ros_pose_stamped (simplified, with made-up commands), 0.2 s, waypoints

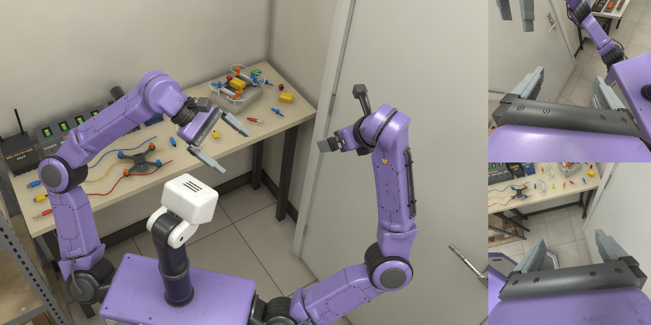R 410 -303 509, 54 35 -77, 62 -78 9, 94. L 307 -63 512, -6 -78 -63, -86 36 -37, 94. Base. Camera -415 -240 1318, 65 13 -75, 22 -97 2
right_pose: {position: {x: 0.4101, y: -0.3031, z: 0.5087}, orientation: {x: -0.882, y: -0.325, z: -0.334, w: 0.075}}
right_gripper: {position: 0.0940}
left_pose: {position: {x: 0.3069, y: -0.0629, z: 0.5120}, orientation: {x: 0.434, y: -0.790, z: 0.362, w: 0.237}}
left_gripper: {position: 0.0940}
base: {forward: 0.0000, left: 0.0000, turn_left: 0.000}

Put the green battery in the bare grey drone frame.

right_pose: {position: {x: 0.4089, y: -0.3038, z: 0.5089}, orientation: {x: -0.881, y: -0.325, z: -0.334, w: 0.075}}
left_pose: {position: {x: 0.3057, y: -0.0637, z: 0.5122}, orientation: {x: 0.434, y: -0.790, z: 0.362, w: 0.237}}
base: {forward: 0.0535, left: -0.0020, turn_left: -0.084}
